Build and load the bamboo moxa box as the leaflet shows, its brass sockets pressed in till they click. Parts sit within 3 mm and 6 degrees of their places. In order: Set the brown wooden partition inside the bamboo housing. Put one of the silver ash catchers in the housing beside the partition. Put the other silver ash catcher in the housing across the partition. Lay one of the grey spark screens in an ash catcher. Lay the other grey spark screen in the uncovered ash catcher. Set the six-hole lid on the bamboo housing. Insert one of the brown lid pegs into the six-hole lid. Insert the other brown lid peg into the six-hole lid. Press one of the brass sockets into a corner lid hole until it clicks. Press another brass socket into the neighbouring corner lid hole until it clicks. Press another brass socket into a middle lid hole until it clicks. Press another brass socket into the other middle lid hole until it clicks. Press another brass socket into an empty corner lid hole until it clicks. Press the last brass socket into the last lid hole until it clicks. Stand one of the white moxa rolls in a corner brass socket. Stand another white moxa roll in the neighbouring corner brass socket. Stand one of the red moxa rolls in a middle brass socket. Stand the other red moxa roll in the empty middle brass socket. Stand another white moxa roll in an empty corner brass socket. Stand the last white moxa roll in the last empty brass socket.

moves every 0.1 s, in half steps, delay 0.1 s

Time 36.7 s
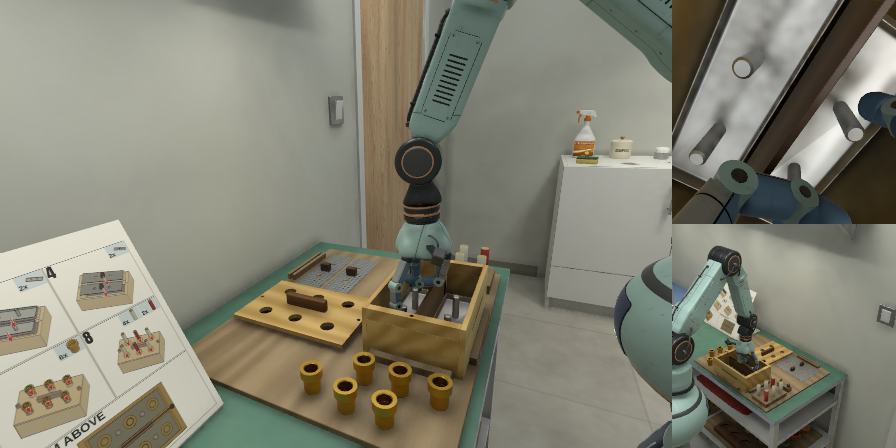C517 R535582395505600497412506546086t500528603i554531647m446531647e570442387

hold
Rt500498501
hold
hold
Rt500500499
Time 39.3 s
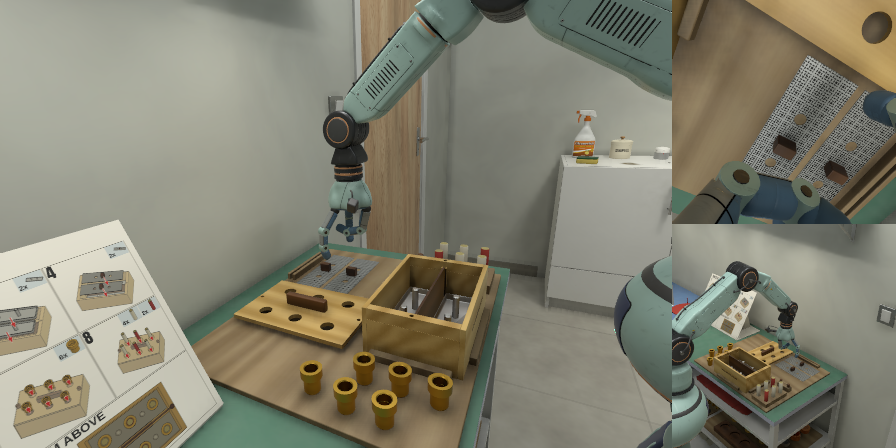C517 R500572441499600499412500547087t500528600i555532647m445532646e563463407

R444528574
R453540560502500503500t500499498
R466550544502500503500
R481542525
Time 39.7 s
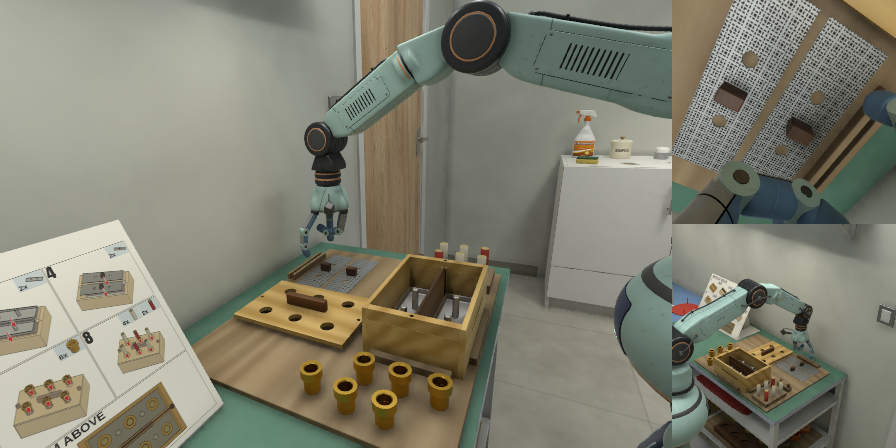C517 R490579455498600500412498547086t500527598i555532647m445532646e557483413

R492530509
R497514502t500500501
Rt500501501
Rt500501502
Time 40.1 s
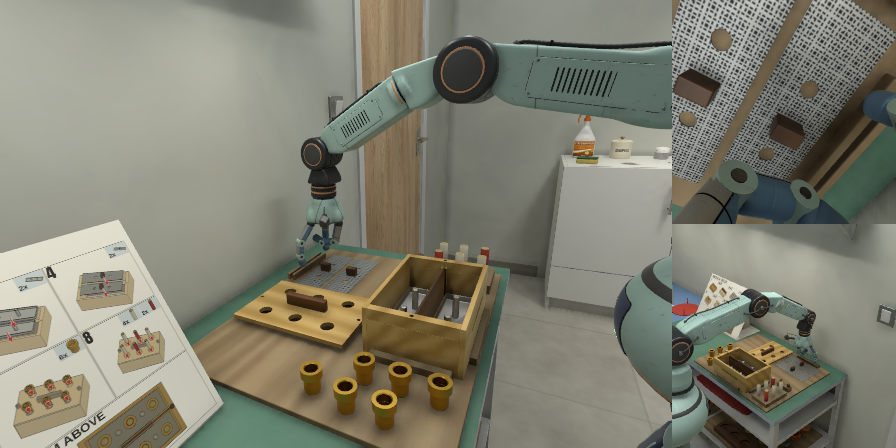C517 R488584458497600501412497547086t500527598i555532647m445532646e557487414

Rt500501502
Rt500497509i492495500m509495500
Rt500494510i487492501m513492501
Ri487492501m512493501
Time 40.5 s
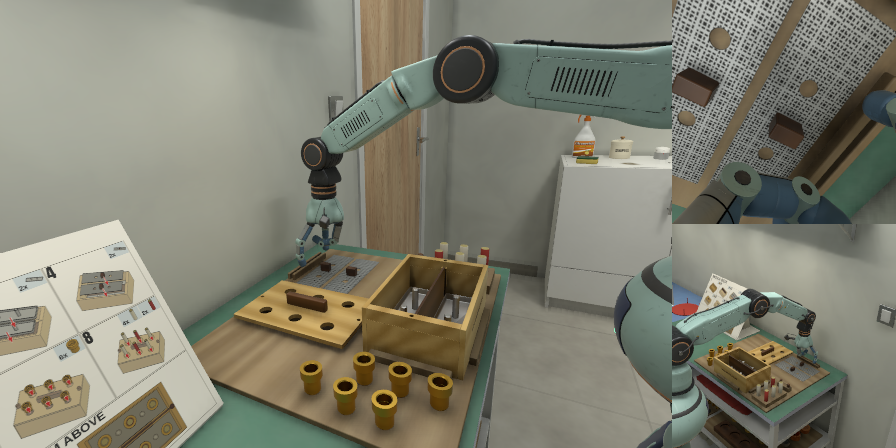C517 R488584458497600501412496547080t500526604i551530647m449529646e557487414

Ri489494501m510494501
Ri490494500m510495500
Ri490494500m510495500
Rt500500501i491494500m509495500
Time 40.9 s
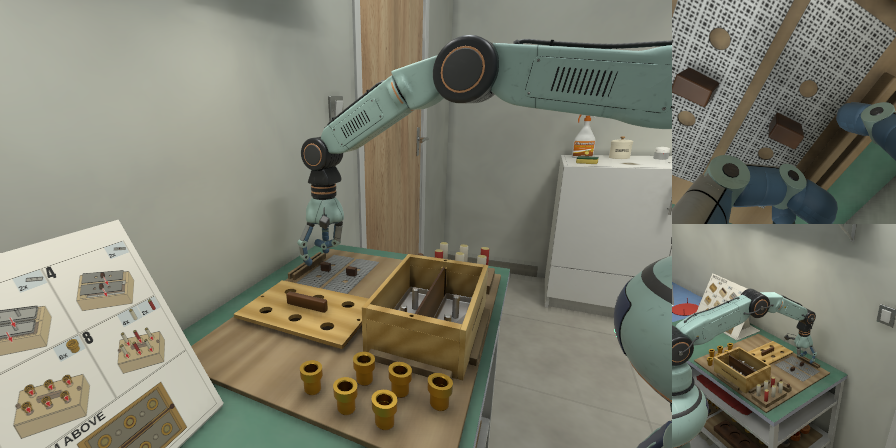C517 R488584458497600501412496547056t500522610i537522648m463522647e557487414

Ri491495500m508495500
Rt500500502i491495500m508495500
Ri491495500m508495500
Rt500500502i492495499m509495499
